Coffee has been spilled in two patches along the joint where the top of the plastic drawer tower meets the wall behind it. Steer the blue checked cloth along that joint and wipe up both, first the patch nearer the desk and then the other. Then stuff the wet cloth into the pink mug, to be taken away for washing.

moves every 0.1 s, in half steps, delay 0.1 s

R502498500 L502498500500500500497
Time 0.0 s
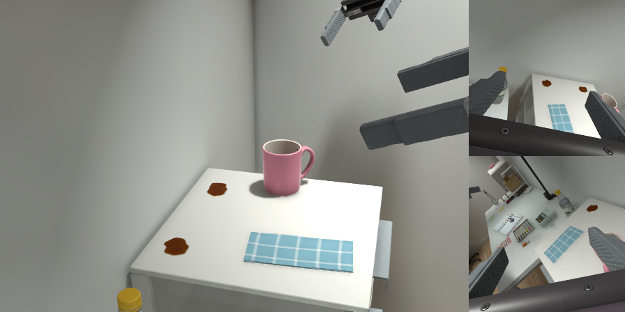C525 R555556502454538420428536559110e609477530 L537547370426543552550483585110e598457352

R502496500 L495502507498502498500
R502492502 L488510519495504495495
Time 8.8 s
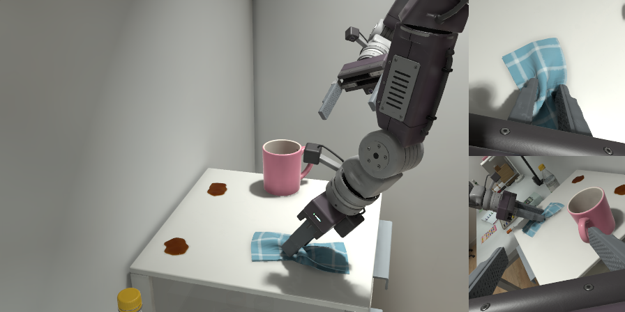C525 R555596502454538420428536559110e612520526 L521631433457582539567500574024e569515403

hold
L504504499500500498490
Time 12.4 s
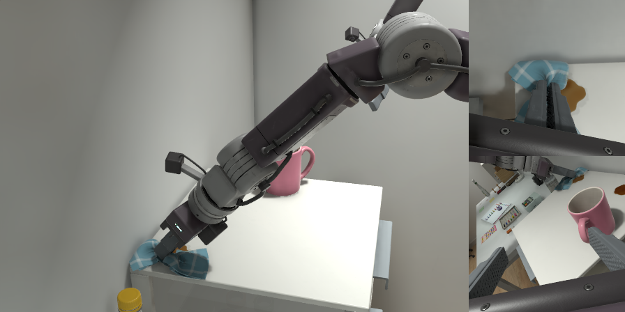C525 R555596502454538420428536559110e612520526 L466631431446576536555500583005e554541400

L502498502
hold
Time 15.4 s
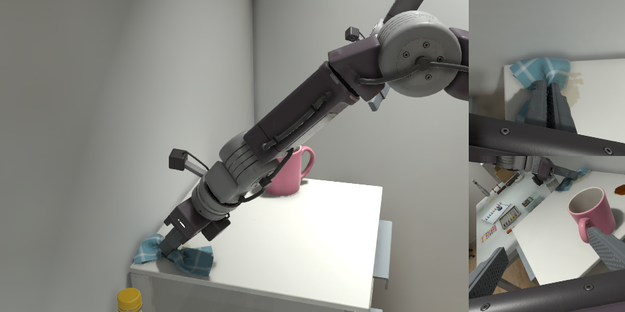C525 R555596502454538420428536559110e612520526 L467631435447577537557500582005e554541402

L514504556502510500500
L518504562502512500500
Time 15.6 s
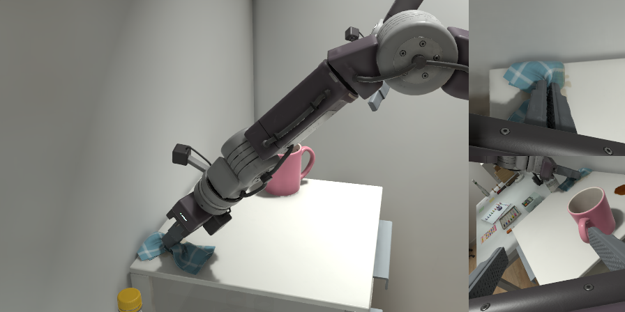C525 R555596502454538420428536559110e612520526 L468631440448576538560501580005e554541404

L518504566502512500500
L520504565502512500500
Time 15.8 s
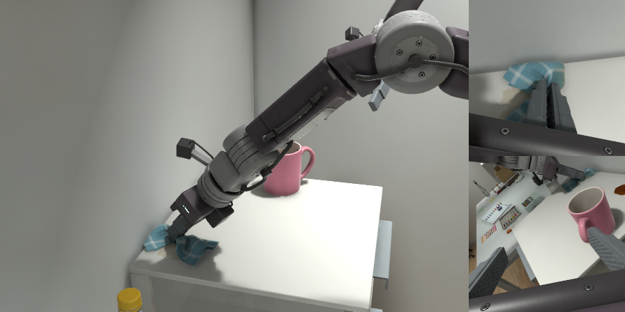C525 R555596502453538420428536559110e612520526 L470631447449576541563500577005e555542407

L522504563500512500500
L523506556500512498500
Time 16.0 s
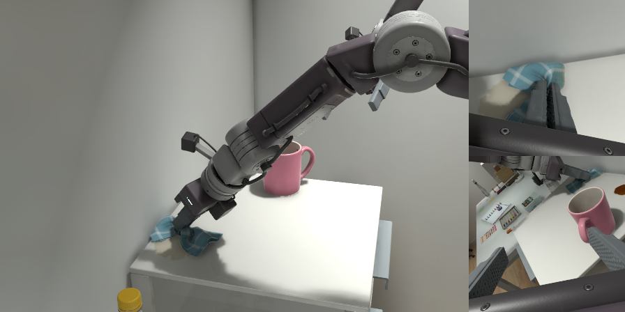C525 R555596502453538420428536559110e612520526 L471631453451576543566500575005e555542410

L521506551502510498500
L521504540502508498500
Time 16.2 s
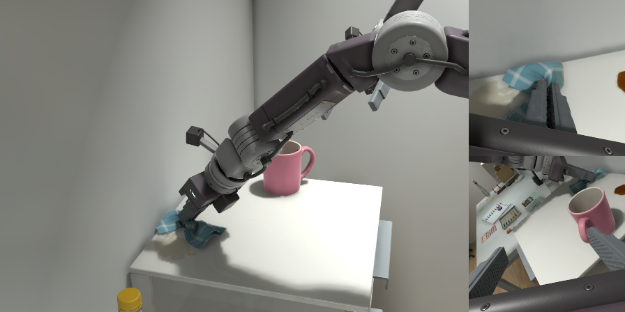C525 R555596502454538420428536559110e612520526 L473631459453576545569501572005e556543412

L519504531500506498500
L515504521500506498500
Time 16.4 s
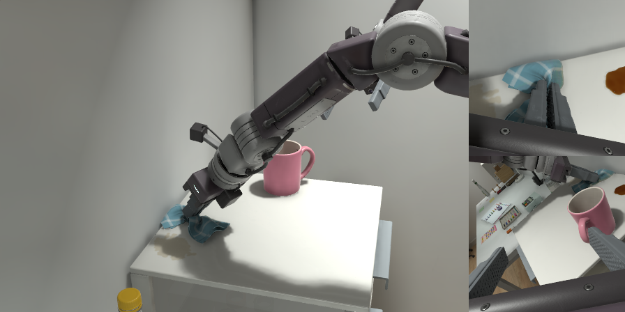C525 R555596502454538420428536559110e612520526 L475631463454576546571500571005e556543414

hold
hold
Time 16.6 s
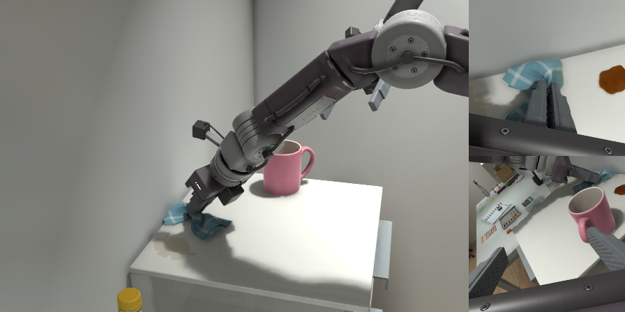C525 R555596502454538420428536559110e612520526 L476631465455576546572500569005e557543416

L504504499502500500500
hold
